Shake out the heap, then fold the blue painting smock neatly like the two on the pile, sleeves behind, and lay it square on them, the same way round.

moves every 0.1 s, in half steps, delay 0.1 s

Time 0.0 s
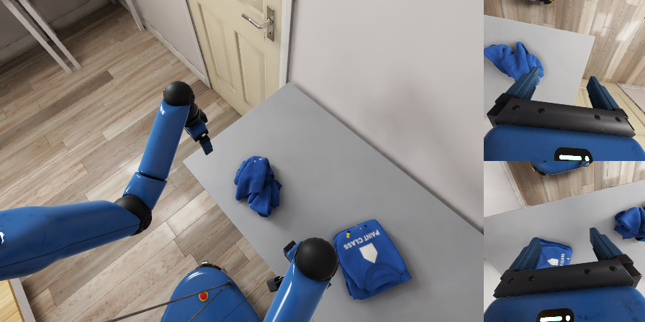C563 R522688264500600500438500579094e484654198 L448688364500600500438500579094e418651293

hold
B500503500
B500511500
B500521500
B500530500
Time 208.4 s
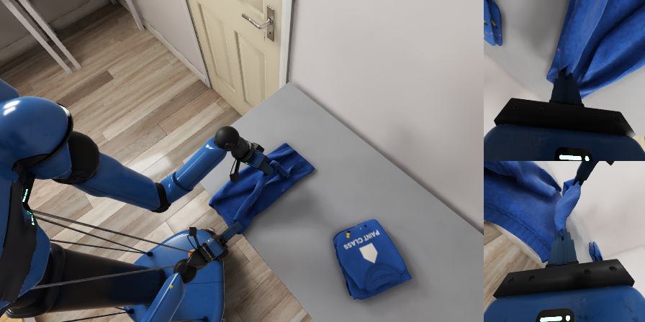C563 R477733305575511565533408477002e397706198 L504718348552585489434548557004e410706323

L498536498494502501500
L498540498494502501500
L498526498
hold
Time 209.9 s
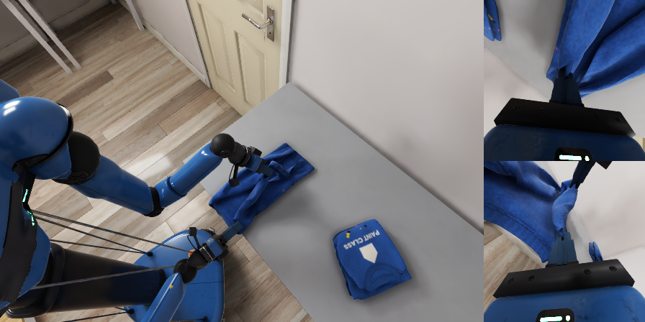C563 R477733305575511565533408477002e397706198 L504719347559581497435549558004e405707320

L502488500519494484500
L500502498512498490500
L495516495505502495500
L495528493502504498500
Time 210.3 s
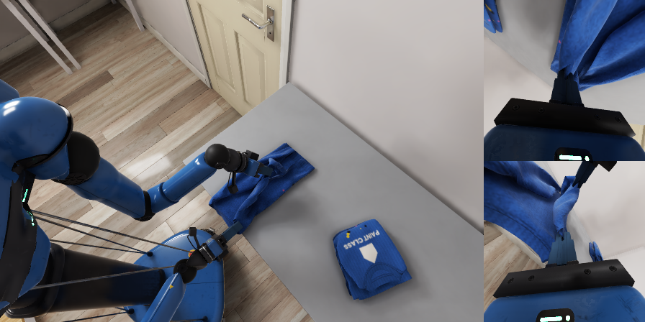C563 R477733305575511565533408477002e397707198 L504718347566575509438548562004e398707316

L495534493500504500500
L492534491497506505500
L490530492491508508500
L491526494489508508500
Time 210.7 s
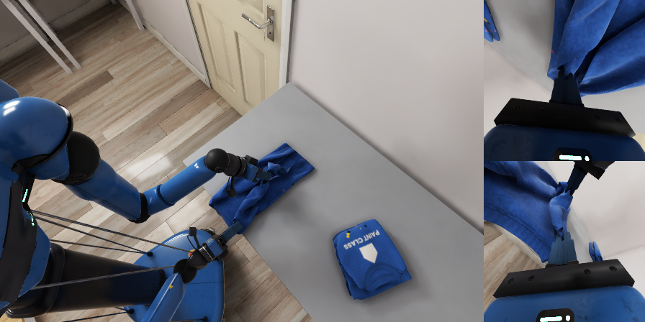C563 R477733305575511565533408477002e397707198 L503725345565576505440548564004e394707315

L493524493491508508500
L495514495495504505500
hold
hold
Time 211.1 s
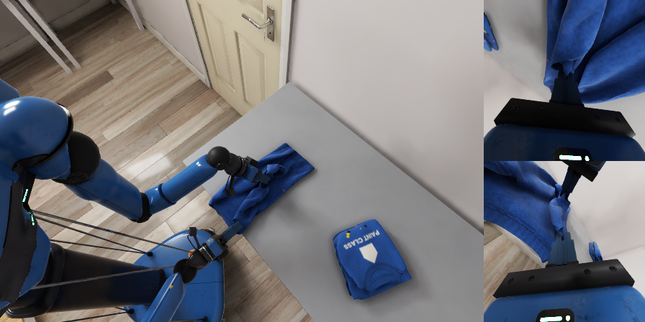C563 R477733305575511565533408477002e397707198 L502730344562579498440548564004e395707315

hold
L502508502497504507500
L505518503494506513500
L507522503493506516500
L507520503494506513500
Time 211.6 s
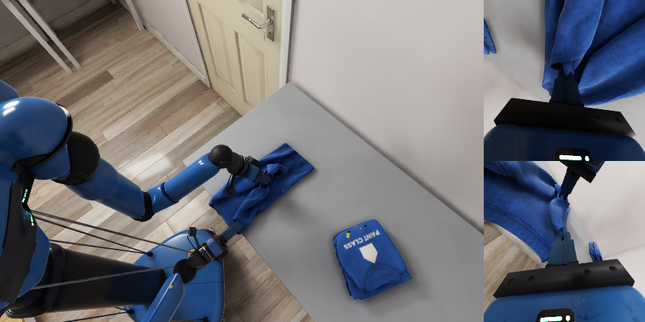C563 R477733305575511565533408477002e397706198 L502731344559581496439547564004e398707317

L502510502495506507500
L498502500498502502500
hold
hold
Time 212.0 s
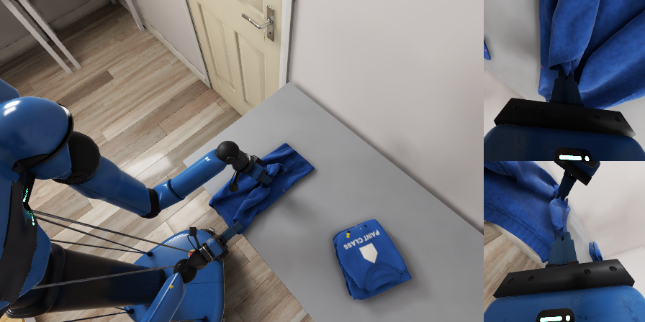C563 R477733305575511565533408477002e397706198 L503734345552585491438545565004e402707318

hold
R500500500500500500510 L502500500500500500510
hold
hold
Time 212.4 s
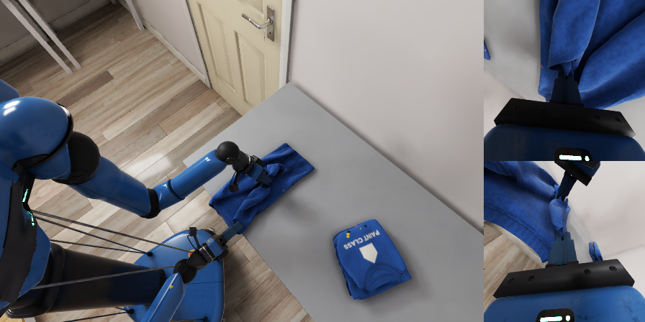C563 R477733305575511565533408477002e397707198 L503734345552585491438545565004e402707318

hold
R500500500500500500507 L500500500500500500512
hold
hold
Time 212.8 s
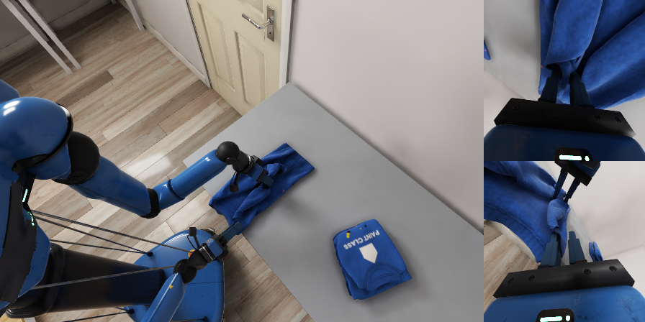C563 R477733305575511565533408477019e397706198 L503734345552585491438545565026e402707319

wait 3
R493498493505496507500 L494492501
R484498489513490514500 L488482502
R481498485515490516500 L486480503
R479498486515490516500 L488480500
